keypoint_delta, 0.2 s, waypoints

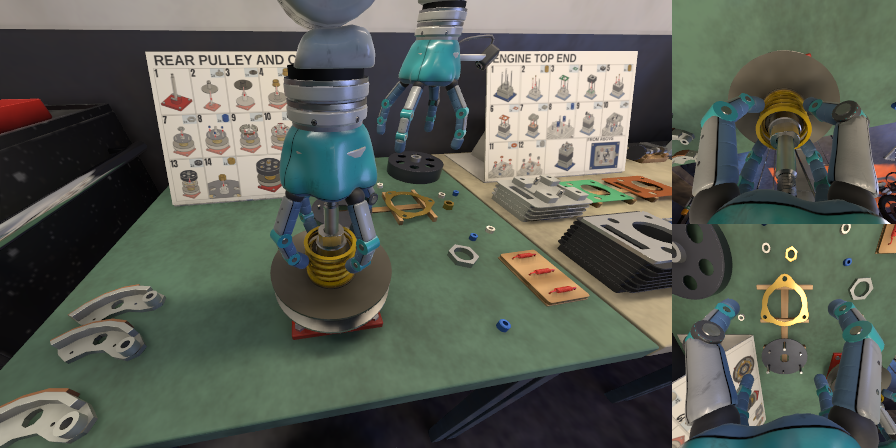R 138 116 399, 0 100 0, -59 0 -81, 118, tips 0 -66 123, 65 0 123, 0 65 123, -65 0 123. L -6 171 184, 0 100 -1, 79 0 62, 60, tips 0 36 123, 36 0 123, 0 -37 123, -37 0 123. Base. Head -9 38. Camera 270, 0 62 79, 100 0 0

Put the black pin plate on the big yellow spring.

R500500500497500496503500504t500500500i500500500m500500500r500500500 L501498500503501503496501497t500501500i502500500m500499500r498500500 B500500500
